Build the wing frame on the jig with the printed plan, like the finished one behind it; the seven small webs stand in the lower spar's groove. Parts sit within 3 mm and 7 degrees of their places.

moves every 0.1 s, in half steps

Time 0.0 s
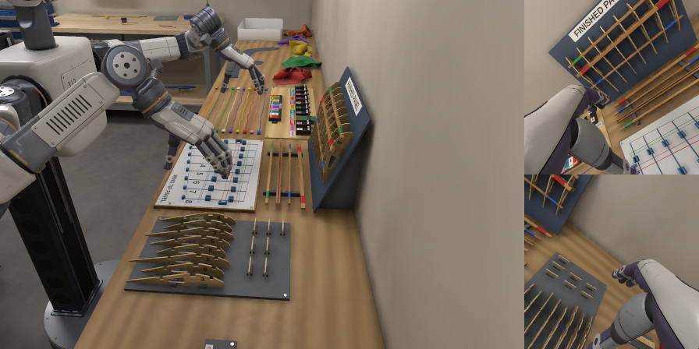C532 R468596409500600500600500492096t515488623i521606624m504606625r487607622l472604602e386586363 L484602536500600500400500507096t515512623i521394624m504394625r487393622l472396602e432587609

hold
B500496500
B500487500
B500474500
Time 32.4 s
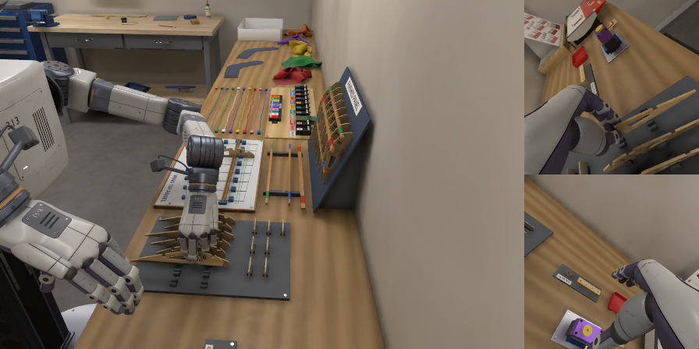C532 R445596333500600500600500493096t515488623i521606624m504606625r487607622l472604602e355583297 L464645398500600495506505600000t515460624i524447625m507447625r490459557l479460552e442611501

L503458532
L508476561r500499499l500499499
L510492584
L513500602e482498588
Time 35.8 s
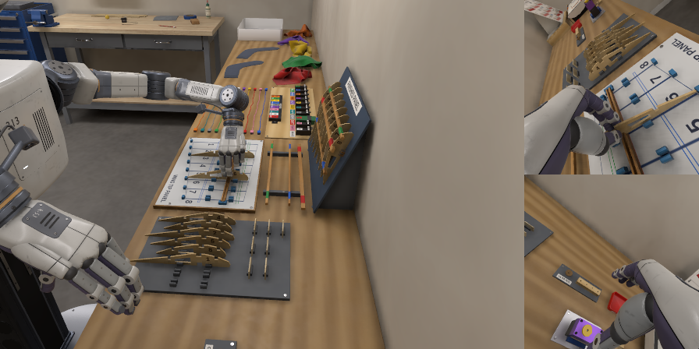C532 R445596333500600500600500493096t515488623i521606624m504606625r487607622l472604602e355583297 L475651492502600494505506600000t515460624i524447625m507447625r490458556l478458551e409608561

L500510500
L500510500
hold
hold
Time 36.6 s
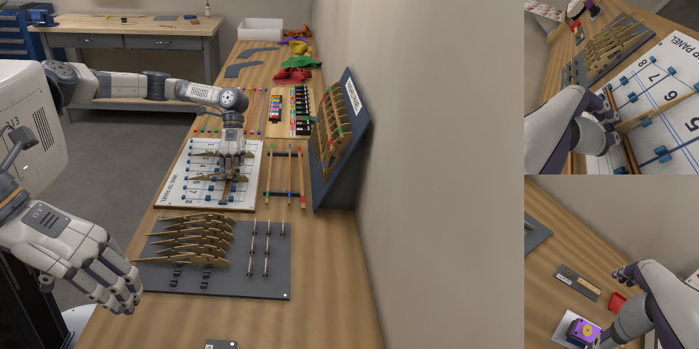C532 R445596333500600500600500493096t515488623i521606624m504606625r487607622l472604602e355583297 L475653492502600494505506600001t515462625i524446626m507446625r490458556l478458551e409609560

Lt500504500i500495500m500495500
hold
Li500497500m500497500r500500503l500501501
Lr500501504l501502505
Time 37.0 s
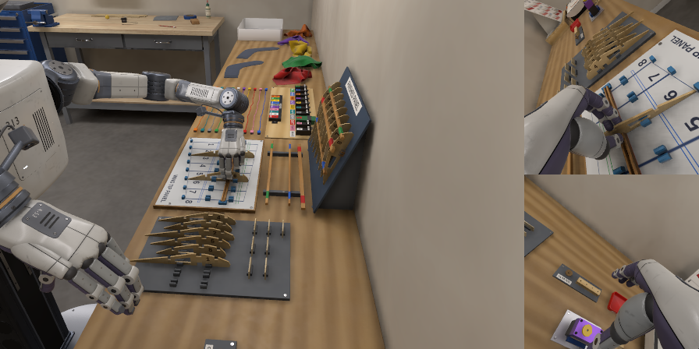C532 R445596333500600500600500493096t515488623i521606624m504606625r487607622l472604602e355583297 L475653492502600494505506600009t515465624i524441625m507441625r490459558l478459552e409609560

L500498500r500501507l500501504
L500490500l501502504
L500478500r500500504l501502503
L499460497l501501503
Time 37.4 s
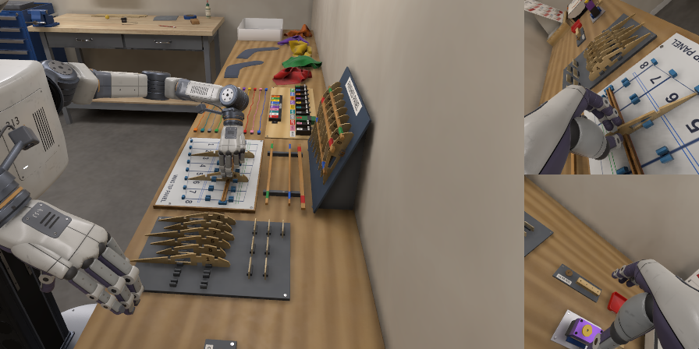C532 R445596333500600500600500493096t515488623i521606624m504606625r487607622l472604602e355583297 L475650492502600494505506600009t515465624i524441625m507441625r490460564l479461557e409608561

L499446493r500500502l500500502
L498448475
L495464454l500500501
L493482429l500500501e530496477
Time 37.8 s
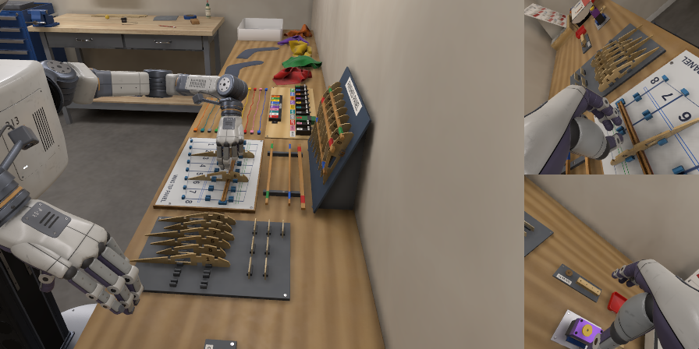C532 R445596333500600499600500493096t515488623i521606624m504606625r487607622l472604602e355583297 L474641485502600494505506600009t515465624i524441625m507441625r490460566l479461559e412606559

L489494409
L487498398
L486500395
L487500393500502500500
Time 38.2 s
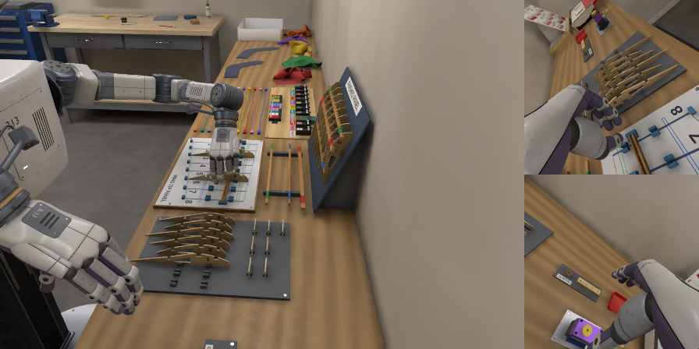C532 R445596333500600499600500493096t515488623i521606624m504606625r487607622l472604602e355583297 L472640466502600495505505600009t515465624i524441625m507441625r490460566l479461559e421607551

L487500393
L486500395499500502500e546502437
L486500395
L486498395500500500500
